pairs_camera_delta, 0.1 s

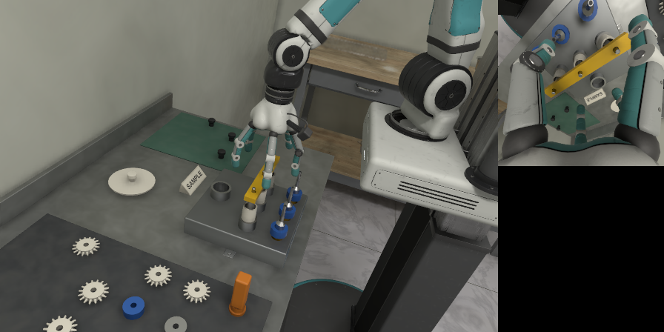R 39 -15 851, -15 83 53, -93 -30 21, 125, tips 0 -71 152, 96 -31 142, 41 56 151, -41 56 152, -96 -31 142. Base. Camera 638, 15 -83 -54

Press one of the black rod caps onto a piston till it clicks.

position x=+0 y=+0 z=+0 grip=+34 thumb thumb_x=+0 thumb_y=-19 thumb_z=-5 index index_x=-10 index_y=+4 index_z=+5 middle middle_x=+12 middle_y=+16 middle_z=-5 ring ring_x=-12 ring_y=+16 ring_z=-5 little little_x=+11 little_y=+4 little_z=+5 | base forward=+0 left=+0 turn_left=+0.0
